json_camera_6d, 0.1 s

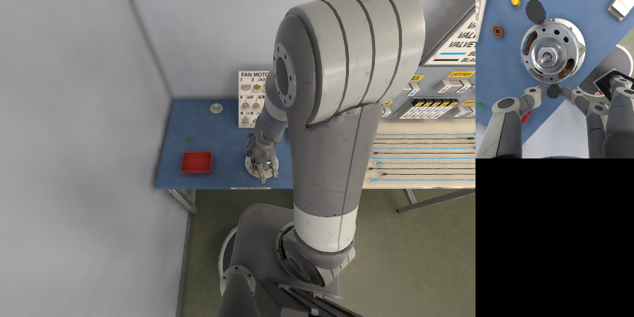R 83 6 831, -7 37 93, 52 81 -29, 23, tips 0 -26 177, 30 108 170, 0 20 177, -30 101 174. Base. Camera 873, 0 -47 -88
{"arm": {"position": [0.083, 0.006, 0.831], "rotation": [0.854, -0.460, 0.244, 0.516, 0.807, -0.287], "gripper": 0.023, "thumb": [0.000, -0.026, 0.177], "index": [0.030, 0.108, 0.170], "middle": [0.000, 0.020, 0.177], "ring": [-0.030, 0.101, 0.174]}, "base": [0.000, 0.000, 0.000]}

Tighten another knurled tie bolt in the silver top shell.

{"arm": {"position": [0.083, 0.004, 0.831], "rotation": [0.594, -0.713, 0.373, 0.804, 0.533, -0.263], "gripper": 0.028, "thumb": [0.000, -0.028, 0.177], "index": [0.030, 0.107, 0.172], "middle": [0.000, 0.022, 0.177], "ring": [-0.030, 0.100, 0.174]}, "base": [0.000, 0.000, 0.000]}
